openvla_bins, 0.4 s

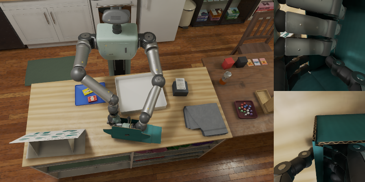R -177 271 1625, -5 66 75, 100 9 -1, 3, tips 0 -11 142, 23 11 144, 0 10 144, -23 9 144. L -160 303 1568, -82 25 51, 56 52 65, 30, tips 0 21 145, 23 -28 148, 0 -27 148, -23 -25 148. Base. Camera 1584, 4 -49 -87

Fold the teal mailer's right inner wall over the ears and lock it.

127 127 124 127 135 124 0 128 128 128 128 128 128 128 128 128 128 128 128 118 115 105 128 128 128 0 128 129 128 128 129 127 128 129 127 128 128 128 128 128 128
